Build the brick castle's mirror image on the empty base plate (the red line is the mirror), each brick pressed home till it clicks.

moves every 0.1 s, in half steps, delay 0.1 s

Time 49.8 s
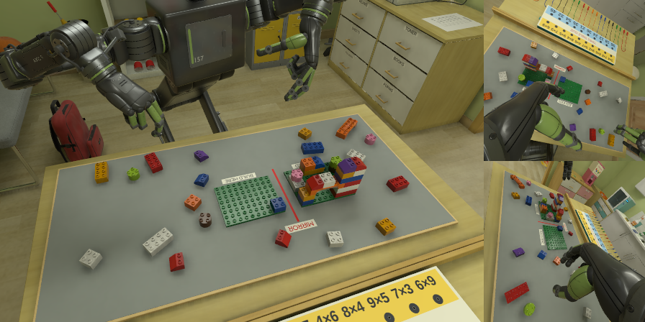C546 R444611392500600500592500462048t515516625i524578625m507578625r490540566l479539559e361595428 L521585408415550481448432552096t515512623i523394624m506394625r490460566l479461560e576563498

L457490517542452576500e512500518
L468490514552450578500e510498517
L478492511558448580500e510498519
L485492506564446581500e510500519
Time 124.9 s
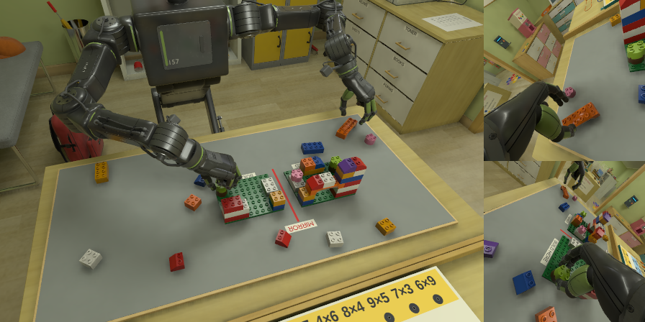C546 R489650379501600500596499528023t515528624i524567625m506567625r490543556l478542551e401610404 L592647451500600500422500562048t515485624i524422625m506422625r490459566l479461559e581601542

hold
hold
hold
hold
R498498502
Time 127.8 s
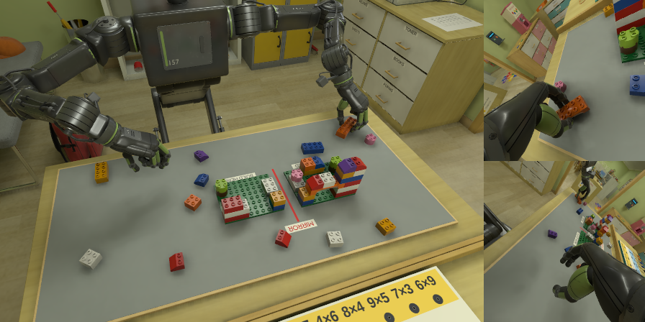C546 R438642389500600499596500529048t515515624i524578625m507578625r490540566l478539560e355607419 L589656451497600502422497563025t515472624i524431625m506431625r490460561l479460555e581601541

R386514523502498502500e428482569 L457456458498510500500
R394514520 L441450440498514500500r500499497l500499498
R413512517 L429452424500516500500
R432510513 L423458415500518500500
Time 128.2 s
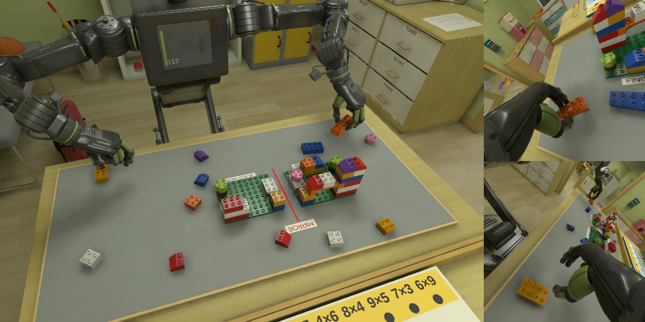C546 R416645393500600500595500530048t515515624i524578625m507578625r490540566l478539560e339605434 L582648444497600501426497567025t515472624i524432625m506431625r491460559l479460553e584595532

R457506508 L421464415498518500500r499499499l500499499
R479502505 L421468415498518500500e489450400
R492500503 L421472415500518500500e481450401
L422474417498518500500r500498499e473460402
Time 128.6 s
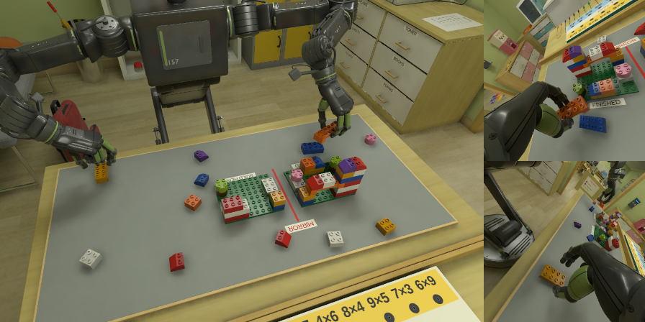C546 R403647396499600500595501530048t515515624i524578625m507578625r490540566l478539560e334603441 L566639426499600501435498576025t515472624i524432625m506431625r490459557l478459551e584583510

L422480417498518500500e468466407
L422484417498520502500e462474408
L422488417498518500500e457482412
R502498502 L424492417498518500500e451488413
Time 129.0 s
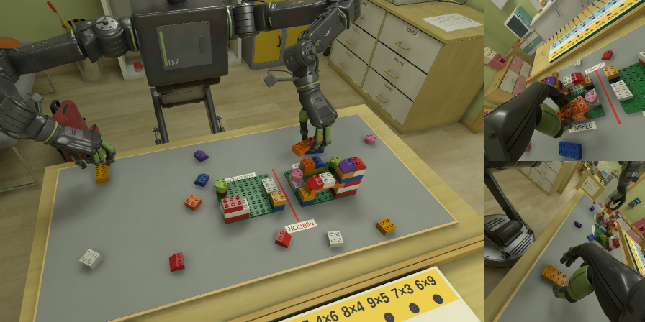C546 R402647396499600500595501530048t515515624i524578625m507578625r490540566l478539560e334603442 L550635407499600502446498584025t515472624i524432625m506431625r490457556l478458551e576575488

L424498419498518500500e447494416
L424502419498518500500e444498422
L426508422498518500500
L433512427498516500500
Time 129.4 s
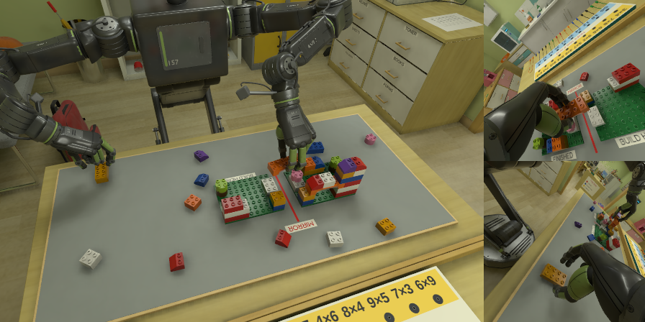C546 R402647396499600500595501530048t515515624i524578625m507578625r490540566l478539560e334603441 L533634388500600501458499591025t515472624i524432625m506431625r490457556l478458551e564574469

L445514440498514500500
L458514454498510500500
L475510473498506500500
L488504486
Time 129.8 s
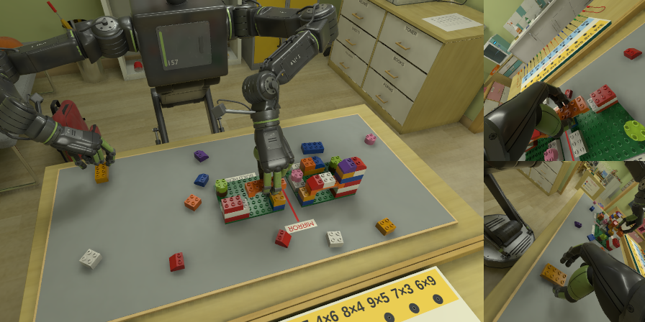C546 R402647396499600500595501530048t515515624i524578625m507578626r490540566l478539560e334603441 L519637372500600501469499595025t515472624i524432625m506431625r490457556l478458551e553577456

L496500497498502500500
hold
L504498503
hold
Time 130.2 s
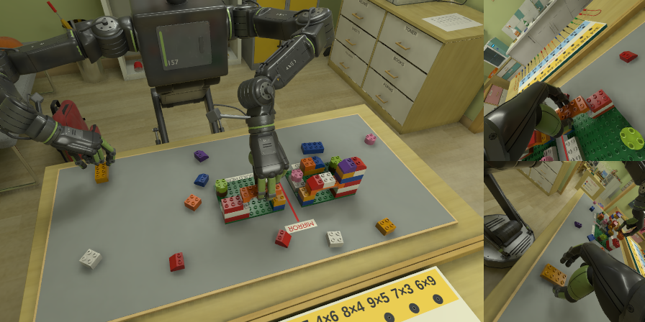C546 R402647396499600500595501530048t515515624i524578625m507578625r490540566l478539560e334603442 L516638369501600500472500596025t515472624i524432625m506431625r490457556l478458551e551578455

hold
hold
R504498503 L503498504
R506498503 L505498505
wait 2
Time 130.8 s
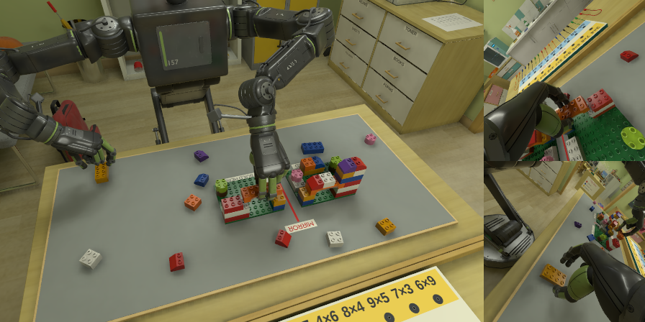C546 R403647396499600500595501530048t515515624i524578625m507578625r490540566l478539560e334603441 L517638369501600500472500596025t515472624i524432625m506431625r490457556l478458551e552579455

hold
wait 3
L501500506499498504500
L501502508499496506500
L501506506
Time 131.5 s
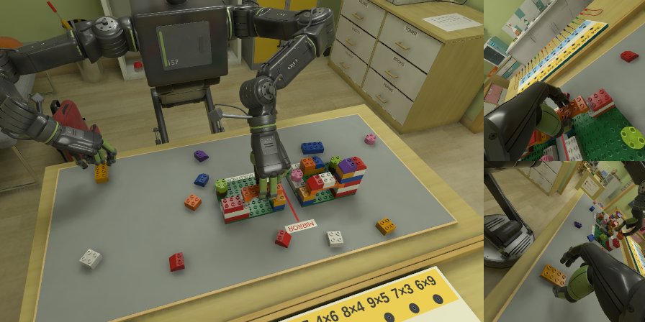C546 R403647396499600500595501530048t515515624i524578625m507578625r490540566l478539560e334603441 L517638369499600500471500596025t515472624i524432625m506431625r490457556l478458551e552579455

L502510502e496500497
L500512502
L498510502
L498510502
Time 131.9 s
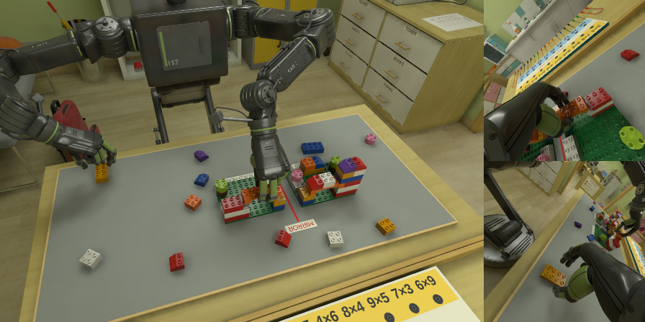C546 R403647396499600500595501530048t515515624i524578625m507578626r490540566l478539560e334603441 L517641369498600500470499595025t515472624i524432625m506431625r490457556l478458551e552579455

L500508502
L502508502
L501508504
L499506504
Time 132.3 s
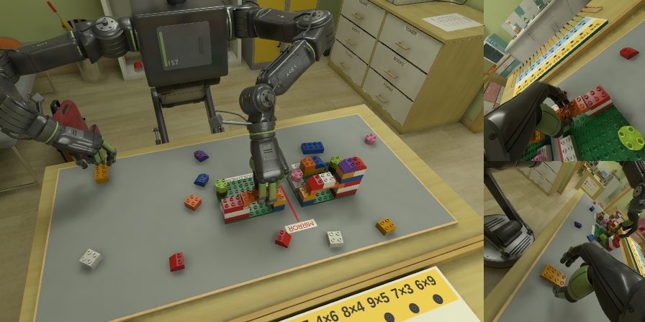C546 R403647396499600500595501530048t515515624i524578625m507578625r490540566l478539560e334603441 L516643369498600500470500595025t515472624i524432625m506431625r490457556l478458551e552580455

L500504502
L502502500
L504500499
L506500501
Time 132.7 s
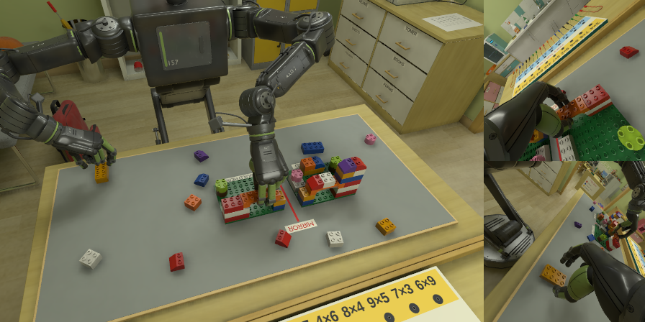C546 R403647396499600500595501530048t515515624i524578625m507578625r490540566l478539560e334603441 L516644369498600500470500595025t515472624i524432625m506431625r490457556l478458551e552581454

L505500507
L501500510
L497500510
L494500503
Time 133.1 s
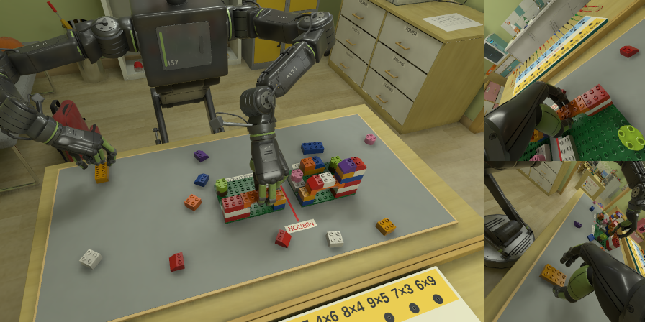C546 R403647396499600500595501530048t515515624i524578625m507578625r490540566l478539560e334603441 L517644370498600500470500595025t515472624i524432625m506431625r490457556l478458551e553581455

L494500497
L498502498
L502502500t506462483i497520494m499519492
L504500503
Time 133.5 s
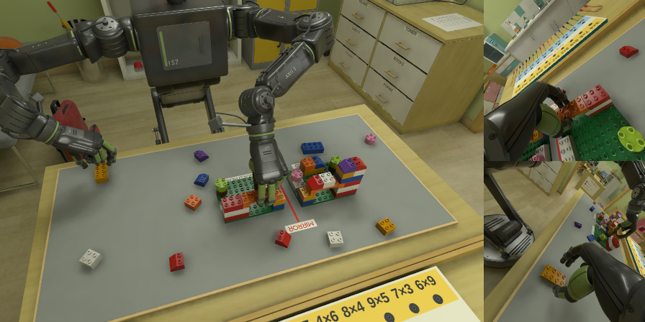C546 R403647396499600500595501530048t515515624i524578625m507578626r490540566l478539560e334603441 L516645370499600500470500595025t515472624i524432625m506432625r490457556l478458551e552581454

L502498502t504470488i498515495m499515494
Lt501490497i500506498m500505498
Lt500501500i501499500m501499500
L502496502t500503500i501497500m501497500
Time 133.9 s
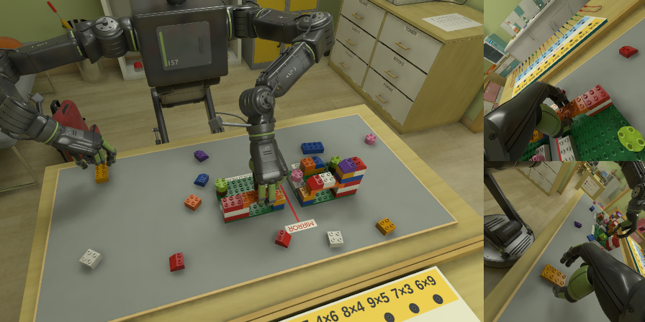C546 R403647396499600500595501530048t515515624i524578625m507578625r490540566l478539560e334603441 L516645369498600500470499595027t515473624i524431625m506431625r490457556l478458551e552581455

Lt500504500i500495500m500495500
Lt500509500i500493500m500492500r500502504l501502502
Lt500507500i500496500m500496500l501503503
Li500499500m500500501r500502507l500502505
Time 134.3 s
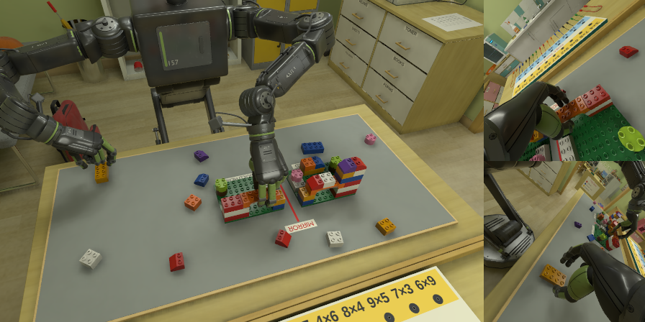C546 R403647396499600500595501530048t515515624i524578625m507578625r490540566l478539560e334603441 L516644370498600500470499595040t515480624i524425625m506424625r490458558l479459552e552581455

Lt500500501m500502500r500500504
L502492502r500500504
L502484502l501500502
L501476506r500500502
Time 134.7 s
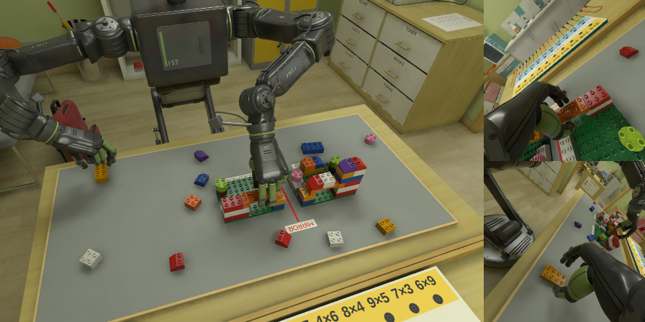C546 R403647396499600500595501530048t515515624i524578625m507578625r490540566l478539560e334603441 L516643369498600500470500595041t515481625i524425625m506425625r490459563l478461556e552581455

L499474510r500500502l500500502
L495484520l500500502e505484509
L494494529r500501501
L494498527
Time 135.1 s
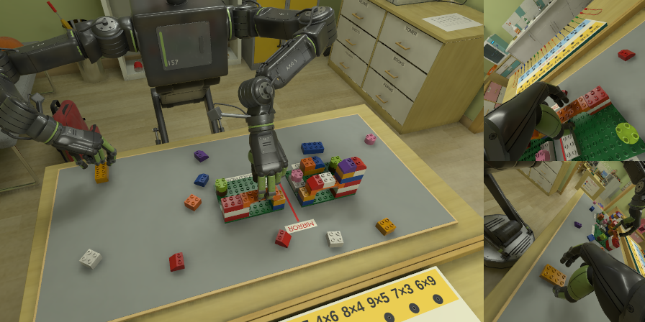C546 R403647396499600500595501530048t515515624i524578625m507578625r490540566l478539560e334603441 L516640372498600500470500595041t515481625i524425625m506425625r490459565l478461559e553578456

L498500518
L499500508
hold
hold
L501498504
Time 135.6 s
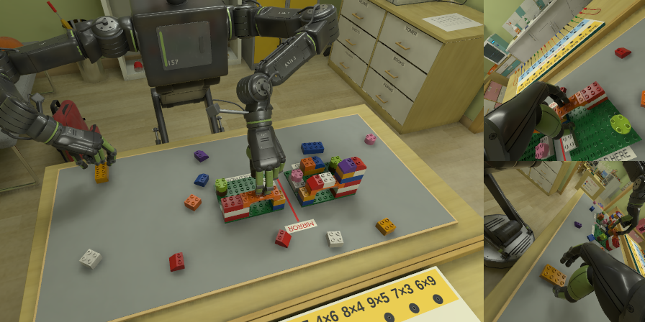C546 R403647396499600500595501530048t515515624i524578625m507578625r490540566l478539560e334603441 L515640375498600500470500595041t515481625i524425625m506425625r490460566l479461559e555577458

hold
L502502502
L502508502
L501510504
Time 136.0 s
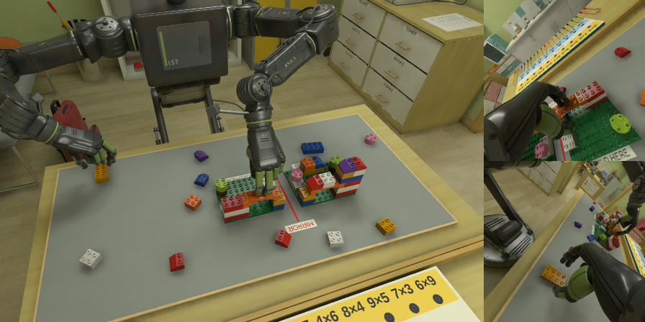C546 R403647396499600500595501530048t515515624i524578625m507578626r490540566l478539560e334603441 L515641375498600500470500595041t515481625i524425625m506425625r490460566l479461559e555578458

L501512506
L501516506
L499520506i500501501
L501522506
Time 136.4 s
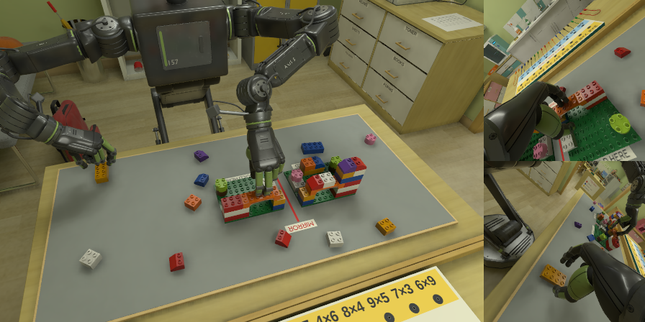C546 R403647396499600500595501530048t515515624i524578625m507578625r490540566l478539560e334603441 L515641376498600499470501595041t515481625i524424625m506425625r490460566l479461559e555578458

L501526508i500502501
L501530508
L501534508
L502500500500500500500
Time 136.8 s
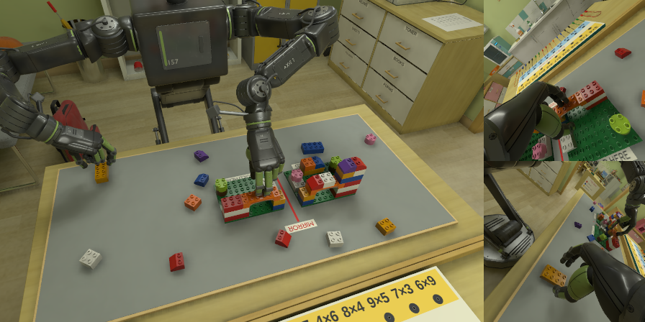C546 R403647396499600500595501530048t515515624i524578625m507578625r490540566l478539560e334603441 L515642376499600496470503595041t515481625i524425625m506425625r490460566l479461559e556579458

hold
hold
hold
Li500499500
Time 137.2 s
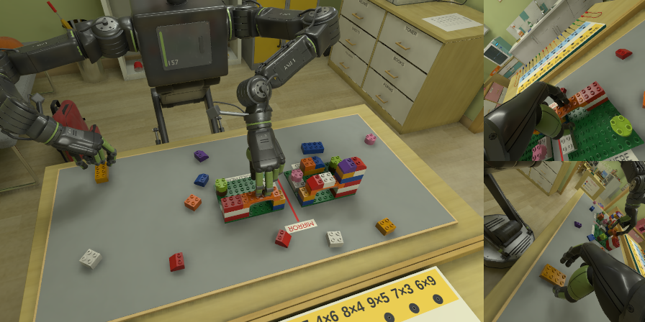C546 R403647396499600500595501530048t515515624i524578625m507578625r490540566l478539560e334603441 L515642375499600496470504595040t515481625i524426626m506425625r490460566l479461559e556579458

Li500499499
hold
R500504502 L502494502
R499510506498500500500t500502500i500498500m500498500 L502484502
R499518506496500499500t500504500 L507476509
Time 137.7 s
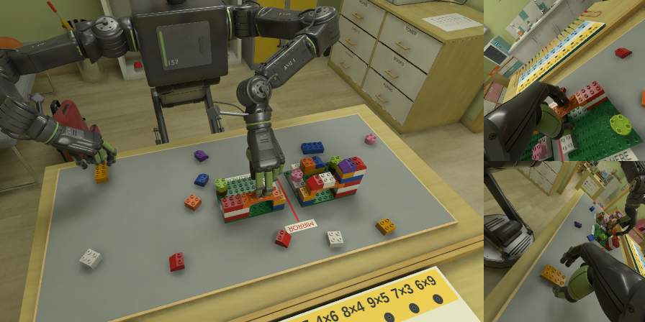C546 R403647396499600500595501530048t515515624i524578625m507578625r490540566l478539560e334603441 L515642375499600497470503595041t515481625i524425625m506425625r490460566l479461559e556579458

R499524504t500501500 L515474520500502500500
R501524504t500506499i500497499m500497499 L533478537500504500500
R501520504t500501500i500498500m500498500 L551482555502506500500t500502499i500498500m500498500e547488553
R502512502t500506499i500497499m500497499 L561486569502506498500t500504499i500497500m500496500e557490570
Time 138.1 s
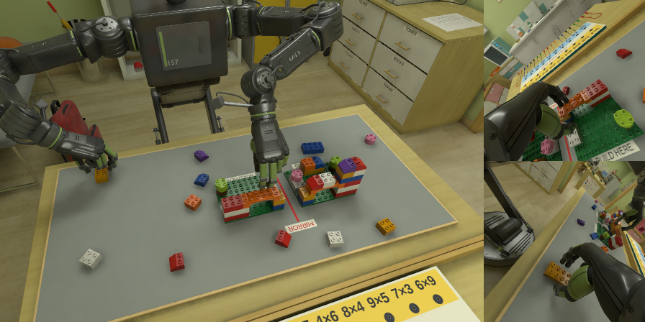C546 R402653396500600499595501530042t515518624i524576625m507576625r490540566l478539560e333603442 L518637379499600497471503596041t515481625i524425625m506425625r490460566l479461559e560577463

R502506502t500499500i500500501m500499500 L568488578500508498500e560498581
Rt500510500i500489500m500488500 L572494582502508498500e561508591
Rt500510501 L574498582502508498500e554514594
Ri500489499m500490500 L574506582504508499500e548520597
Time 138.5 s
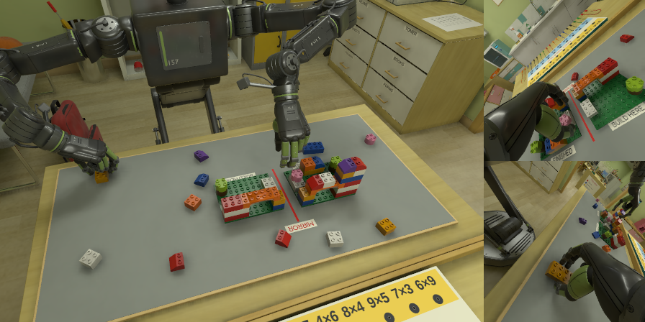C546 R403655396500600498595501530034t515522624i524572626m507571625r490540566l478539560e333604442 L532635396499600498477502597048t514485624i524422625m506422625r490460566l479461559e573576481

R500498500t501508498i499495499m499496498 L574512582504508499500e541528600
Rt502525491i498489496m499489494r500500497l501500498 L570522580502508498500e533534601
Rt504539482i497482493m499483491 L568528578502508498500
R500496502t505540481i497480492m499482491r500500497l501500497 L560538566502506498500
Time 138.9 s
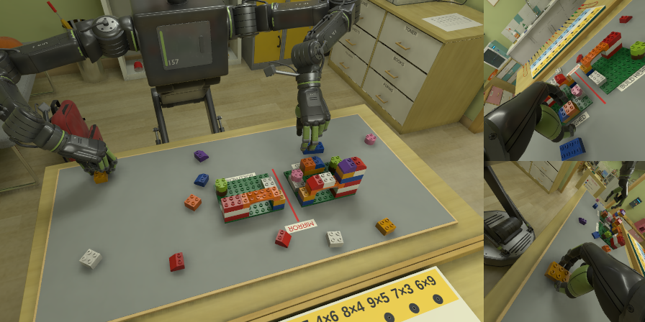C546 R403655396499600498595501530027t515524625i524567626m506567626r490540566l478539560e333604442 L546637412499600499482501598048t515485624i524422625m506421625r490460566l479461559e582583503

R500490502t505540481i497478492m499479491r500500497 L547548555502506498500
R510480499500504500500t505539482l501500497 L531544536
R527472497500512500500r500500497 L515528520502502500500
R553470497500524500500r500500497l500500498 L507514507
